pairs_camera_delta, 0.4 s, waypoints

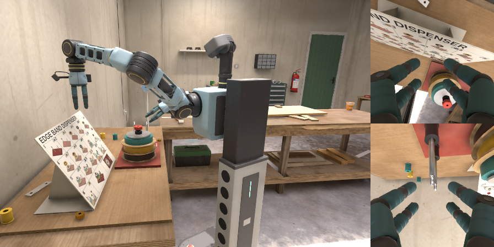R -206 -39 1307, -82 56 13, 2 26 -97, 46, tips 19 -31 131, 19 31 131, -19 31 131, -19 -31 131. L -435 -79 925, -1 96 26, -43 -24 87, 34, tips 19 25 131, 19 -26 131, -19 -26 131, -19 25 131. Base. Camera 1322, 2 -97 -26

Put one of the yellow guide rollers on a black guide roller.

R: position x=-1 y=-5 z=-1 rotation rx=+0.0 ry=+0.0 rz=+0.1 grip=+1 thumb thumb_x=+0 thumb_y=+0 thumb_z=+0 index index_x=+0 index_y=+0 index_z=+0 ring ring_x=+0 ring_y=+1 ring_z=+0 | L: position x=-19 y=+23 z=-66 rotation rx=+0.2 ry=-42.3 rz=-11.6 thumb thumb_x=+0 thumb_y=-1 thumb_z=+0 index index_x=+0 index_y=+0 index_z=+0 middle middle_x=+0 middle_y=+0 middle_z=+0 ring ring_x=+0 ring_y=+0 ring_z=+0 | base forward=+0 left=+0 turn_left=+0.0
